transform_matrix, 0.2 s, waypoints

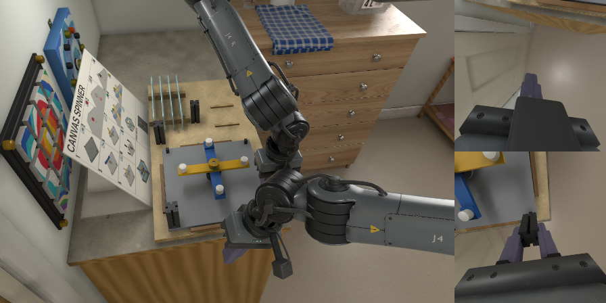R 153 87 941, 0 0 -100, -100 -2 0, 30. L 294 250 965, 37 0 -93, -93 0 -37, 0. Base. Camera 373 506 1572, -16 -65 -74, -98 19 4
right matrix: 0.021 -1.000 0.000 0.153 -1.000 -0.021 0.001 0.087 -0.001 0.000 -1.000 0.941; gripper: 0.030
left matrix: 0.002 -0.928 0.372 0.294 -1.000 -0.004 -0.005 0.250 0.006 -0.372 -0.928 0.965; gripper: 0.000
base: 0.000 0.000 0.000

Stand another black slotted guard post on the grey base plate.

right matrix: 0.017 -1.000 0.003 0.151 -1.000 -0.017 -0.003 0.087 0.003 -0.003 -1.000 0.940; gripper: 0.000
